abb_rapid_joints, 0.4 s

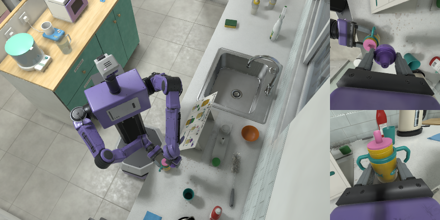R joints 85 -2 48 105 -151 -107 -17, 464 91 40, 93 30 -21, 31 -95 0, 60. L joints 144 6 24 97 140 62 132, 514 126 178, 1 0 -100, 88 47 1, 58. Torso joints 841. Base. Camera 940 -27 1735, -43 15 -89, 44 89 -6
T_ROB_R: MoveAbsJ [84.8,-2.0,47.6,104.8,-150.9,-107.4,-16.6], vmax, fine, tool0;
T_ROB_R: g_MoveTo 60.4;
T_ROB_L: MoveAbsJ [143.9,5.6,23.9,96.6,140.4,62.0,132.1], vmax, fine, tool0;
T_ROB_L: g_MoveTo 58.0;
Set_torso [840.8];
Set_base [0.0,0.0,0.0];

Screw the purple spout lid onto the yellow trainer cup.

T_ROB_R: MoveAbsJ [84.8,-2.1,47.7,104.7,-150.9,-107.3,-16.6], vmax, fine, tool0;
T_ROB_R: g_MoveTo 50.0;
T_ROB_L: MoveAbsJ [143.1,1.1,25.8,105.0,143.7,50.9,147.0], vmax, fine, tool0;
T_ROB_L: g_MoveTo 51.1;
